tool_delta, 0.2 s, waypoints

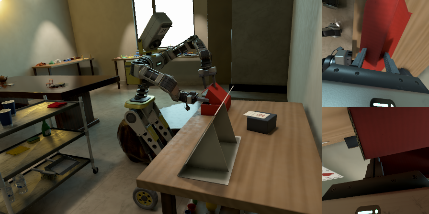R 261 435 1474, 91 10 -39, 39 0 92, 2. L 297 367 1566, 13 99 -6, 91 -15 -38, 51. Base. Camera 537, -2 30 96, 100 8 0

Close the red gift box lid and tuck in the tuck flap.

R498501499500499500498 L502499507500500500499 B500500500
